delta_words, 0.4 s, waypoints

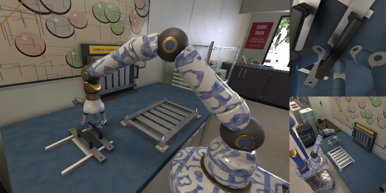R -203 387 510, 0 100 -1, 67 0 75, 9, tips 0 -18 146, 8 7 143, -6 7 144. Base. Camera 1301, 3 39 92, 100 -7 0

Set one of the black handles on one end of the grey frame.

R up 13 cw 1 close 9t500514493i491492494m511490492 B500500500
